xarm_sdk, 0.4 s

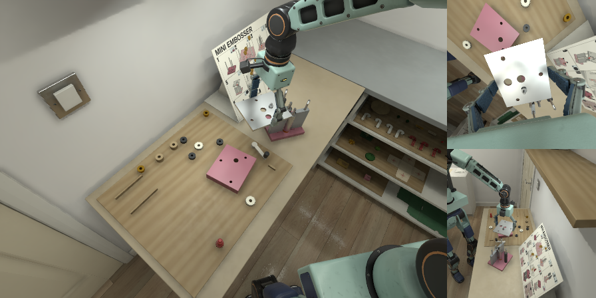R 556 113 194, -1 0 -100, 97 26 0, 122. Base. Camera 68 356 743, 54 -14 -83, -18 -98 4
arm.set_servo_cartesian([556.1, 112.7, 194.3, -179.7, -0.2, 104.9])
arm.set_gripper_position(749)
base.move(0.0, 0.0, 0.0)

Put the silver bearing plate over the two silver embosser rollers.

arm.set_servo_cartesian([605.6, 34.6, 208.4, -180.0, -0.2, 98.8])
arm.set_gripper_position(689)
